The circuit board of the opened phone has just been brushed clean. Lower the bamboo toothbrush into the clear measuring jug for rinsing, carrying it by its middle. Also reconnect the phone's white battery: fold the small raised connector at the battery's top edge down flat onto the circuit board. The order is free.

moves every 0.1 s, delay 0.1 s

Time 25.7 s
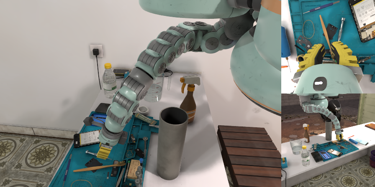C533 R461642375463593501503500600017e504564393

R500521500e501522500
R501524500e500524500
R500522500e500522500
R500518500e501519500
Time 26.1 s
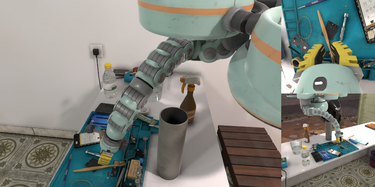C533 R461649375463593501503501600017e504573393

R500511500e501512500
Re501504501
hold
hold
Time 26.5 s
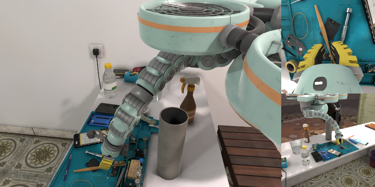C533 R462656375463593501503501600017e504578393

hold
hold
R498502499500498501500
R496504499500495503500
